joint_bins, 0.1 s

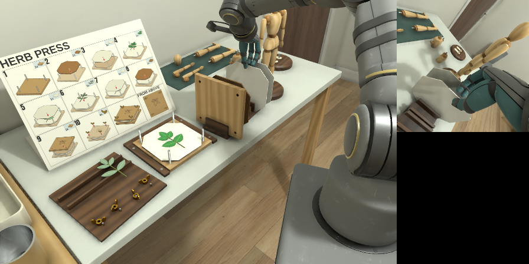R joints 83 52 54 82 -83 69 100, 357 -456 164, 0 0 -100, -31 -95 0, 13, tips 13 27 104, 18 52 106, 3 52 106. Torso joints 578. Base. Camera 186 409 586, 29 -74 -61, -94 -34 -2

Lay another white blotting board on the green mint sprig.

128 128 127 128 128 127 129 41 128 128 128 128 128 128 128 128 128 128 128 128 128
